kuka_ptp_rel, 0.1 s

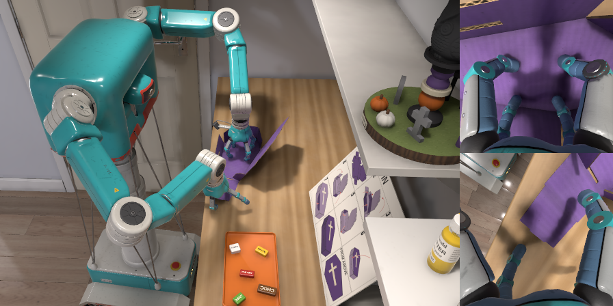R joints 47 53 -61 112 71 -70 72, 397 -170 21, 4 30 -95, 99 -14 0, 126, tips 0 -102 103, 69 0 123, 0 96 108, -29 0 123. L joints 93 26 -109 88 96 -54 26, 438 69 14, 1 0 -100, -62 78 -1, 69, tips 0 43 123, 36 0 122, 0 -39 123, -41 0 123. Torso joints 487. Base. Camera 558 -1050 998, -10 74 -66, 99 14 1

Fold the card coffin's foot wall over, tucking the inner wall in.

R: PTP_REL {A1 0.55, A2 -0.05, A3 0.10, A4 0.36, A5 0.07, A6 -0.71, A7 0.58}
R: SET_thumb({thumb_x 0.0, thumb_y 1.7, thumb_z 1.6})
R: SET_index({index_x 1.0, index_y 0.0, index_z -0.2})
L: PTP_REL {A1 0.10, A2 0.11, A3 0.06, A4 0.14, A5 0.05, A6 -0.06, A7 0.01}
L: GRIP(68.6)
